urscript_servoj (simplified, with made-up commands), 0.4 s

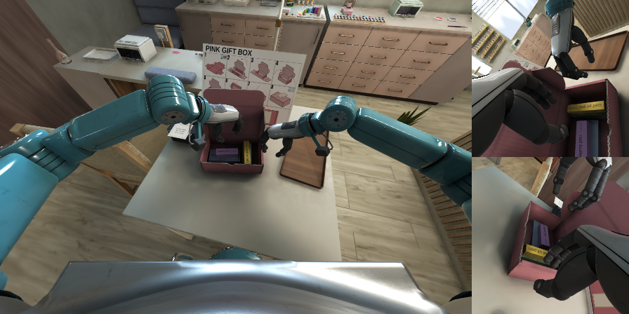R joints 64 49 -65 109 80 -55 -11, 468 -122 888, -3 9 -100, 44 89 7, 32, tips 15 23 124, 21 70 126, 4 70 125. L joints 71 33 -67 117 51 -66 23, 481 22 955, 14 -6 -99, -59 80 -13, 40, tips 15 -19 124, 21 -74 125, 4 -75 125. Torso joints 279. Base. Head 0 56. Camera 150 0 1322, 56 0 -83, 0 -100 0
right: servoj([1.1102, 0.8589, -1.1393, 1.9100, 1.3889, -0.9522, -0.1957])
right: rq_move(171)
right: set_thumb([0.015, 0.023, 0.124])
right: set_index([0.021, 0.070, 0.126])
right: set_middle([0.004, 0.070, 0.125])
left: servoj([1.2477, 0.5773, -1.1710, 2.0399, 0.8969, -1.1566, 0.4078])
left: rq_move(149)
left: set_thumb([0.015, -0.019, 0.124])
left: set_index([0.021, -0.074, 0.125])
left: set_middle([0.004, -0.075, 0.125])
set_torso([0.279])
set_base([0.000, 0.000, 0.0000])
set_head([0.0011, 0.9758])

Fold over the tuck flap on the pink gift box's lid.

right: servoj([1.1450, 0.7329, -1.1742, 1.7686, 1.5140, -1.0423, -0.6070])
right: rq_move(170)
left: servoj([1.3062, 0.3796, -1.1230, 2.1371, 0.4496, -1.6393, 1.0323])
left: rq_move(148)
set_head([-0.0005, 0.9757])
